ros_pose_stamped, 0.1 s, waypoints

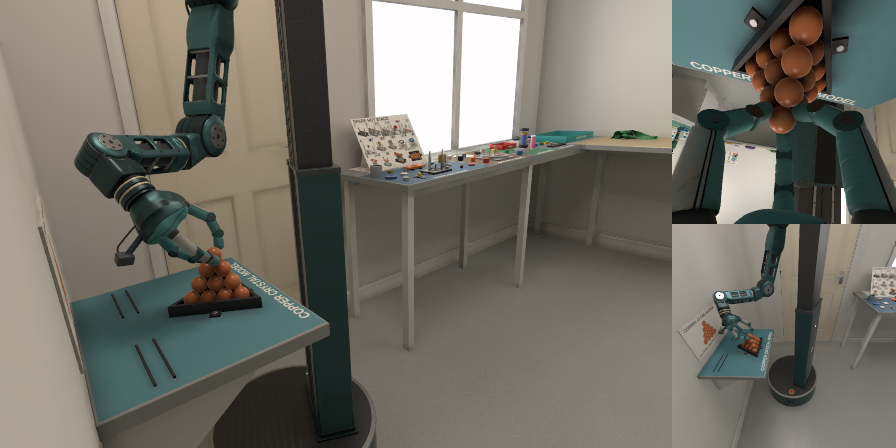R 133 326 99, -58 -26 -77, 20 -96 18, 25, tips 0 -22 152, 16 9 152, -18 10 152. Base. Camera 42 1058 356, -19 -94 -29, -97 22 -6
pose: {position: {x: 0.1330, y: 0.3258, z: 0.0995}, orientation: {x: 0.939, y: 0.067, z: -0.317, w: 0.118}}
gripper: {position: 0.0245}
thumb: {thumb_x: 0.0000, thumb_y: -0.0219, thumb_z: 0.1523}
index: {index_x: 0.0163, index_y: 0.0094, index_z: 0.1518}
middle: {middle_x: -0.0181, middle_y: 0.0105, middle_z: 0.1516}
base: {forward: 0.0000, left: 0.0000, turn_left: 0.000}

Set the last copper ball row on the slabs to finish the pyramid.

pose: {position: {x: 0.1330, y: 0.3257, z: 0.0993}, orientation: {x: 0.936, y: 0.066, z: -0.324, w: 0.119}}
gripper: {position: 0.0289}
thumb: {thumb_x: 0.0000, thumb_y: -0.0251, thumb_z: 0.1527}
index: {index_x: 0.0189, index_y: 0.0108, index_z: 0.1523}
middle: {middle_x: -0.0208, middle_y: 0.0118, middle_z: 0.1521}
